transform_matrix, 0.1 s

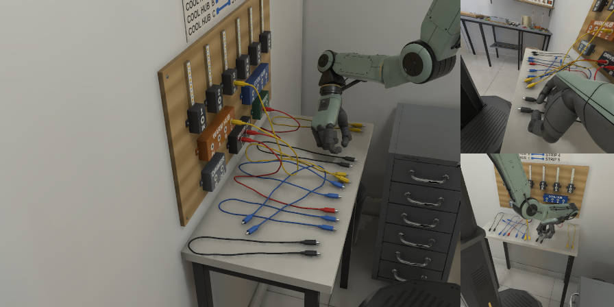R 393 -3 27, -41 -3 -91, -7 100 0, 7, tips 22 38 128, 24 75 130, 8 52 89, -13 49 79. Base. Camera -223 1051 780, 61 -59 -53, -72 -69 -6
matrix: -0.909 -0.067 -0.411 0.393 -0.061 0.998 -0.027 -0.003 0.412 0.001 -0.911 0.027; gripper: 0.007; thumb: 0.022 0.038 0.128; index: 0.024 0.075 0.130; middle: 0.008 0.052 0.089; ring: -0.013 0.049 0.079
base: 0.000 0.000 0.000

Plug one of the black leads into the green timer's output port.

matrix: -0.910 -0.065 -0.409 0.391 -0.058 0.998 -0.030 -0.004 0.410 -0.004 -0.912 0.026; thumb: 0.023 0.037 0.128
